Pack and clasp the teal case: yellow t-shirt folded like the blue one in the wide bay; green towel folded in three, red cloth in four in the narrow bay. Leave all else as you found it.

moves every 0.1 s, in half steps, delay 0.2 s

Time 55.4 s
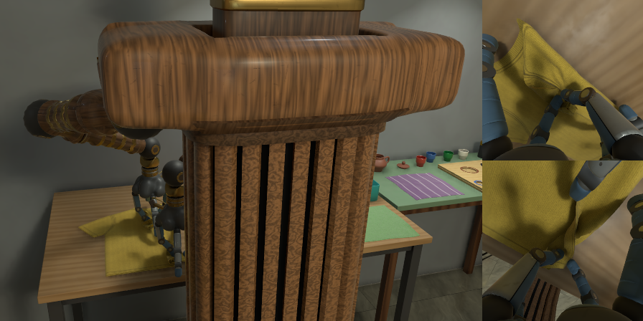C521 R451714581500600500599500515014t500491678i640500660m500525680r360500660e529593628 L421713636500600500596500529001t500508678i640500661m500487680r360500661e365596560

Rm500491498
Rm500490497
Rm500489496
Rm500489495
Rm500491496
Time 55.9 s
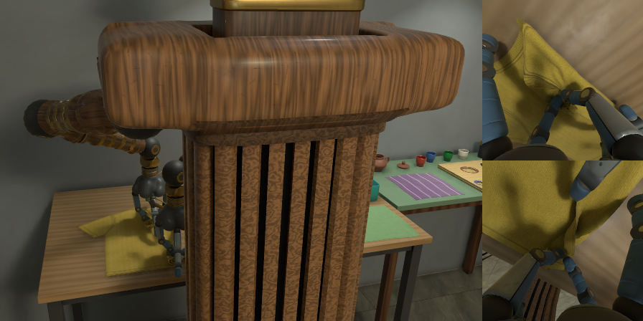C521 R451714581500600500599500515001t500491678i640500660m500512678r360500660e529593628 L421713636500600500596500529001t500508678i640500661m500487680r360500661e365596560

hold
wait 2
R504500498 L504494500
R504496498 L506488500
R506490498 L508482500
R508486498 L508478502
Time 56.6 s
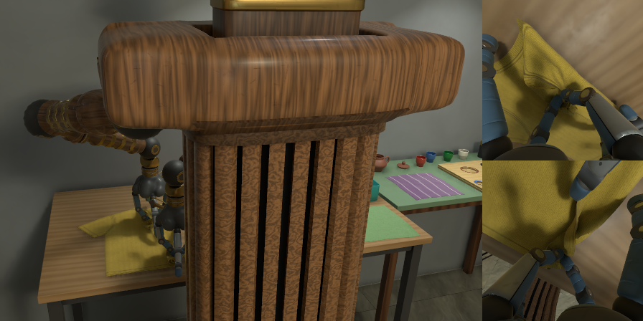C521 R451714581500600500599500515000t500490679i640500660m500507676r360500660e529592628 L421713636500600500596500529001t500507677i640500661m500487680r360500661e365596560

R508482498 L508476502
R506482496 L508476502
R506484496 L510476502
R506484498 L510476502
R506482498 L510476502
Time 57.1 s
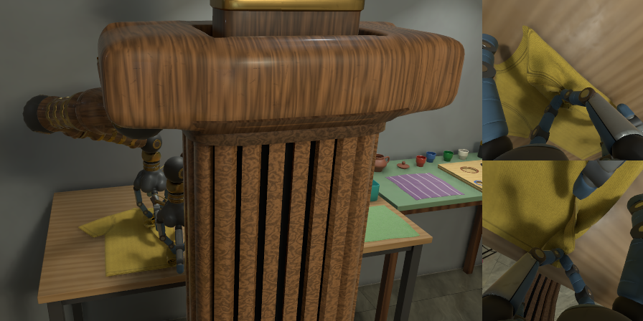C521 R452710581500600500599500515000t500489679i640500660m500505675r360500660e530590629 L423707637500600500596500529000t500507677i640500661m500487680r360500661e365592561

R506482498 L508478502
R506486496 L506482502
R506492496 L506486500
R504496498
L504496498
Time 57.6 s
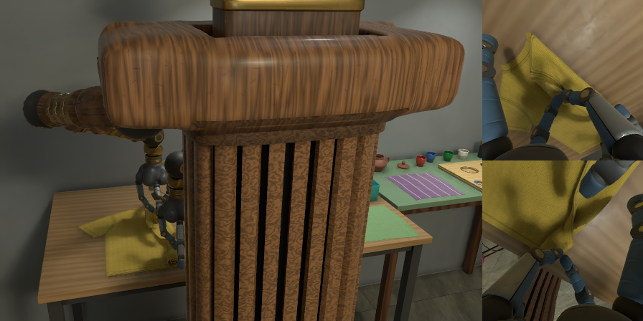C521 R453706581500600500599500515000t500489680i640500660m500505675r360500660e531587629 L424702638500600500596500529000t500507677i640500661m500487680r360500661e365589562

hold
hold
R506498498 L508492502
R508496496500498500500 L514486506
R512494494 L522480511500498502500
R516494494500496500500 L528478513500496502500
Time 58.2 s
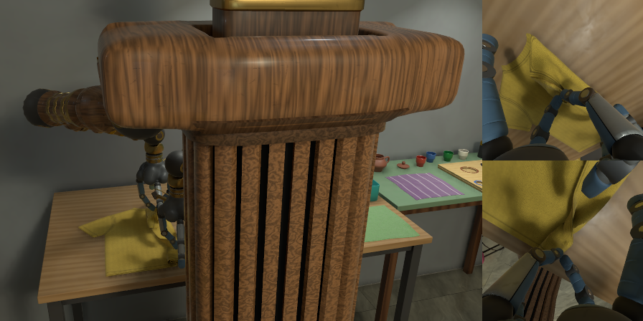C521 R454706581500600500599500515000t500489680i640500660m500505675r360500660e532587630 L425700638500600500596500529000t500507677i640500661m500487680r360500661e366589563

R518494494 L534474515500496500500
R520494493500496500500 L538474517
R522494493500496500500 L540478519500496500500e527502525
R522496493500496500500 L542482519e531506527
R522498495500496500500 L544490517500496500500e533508527
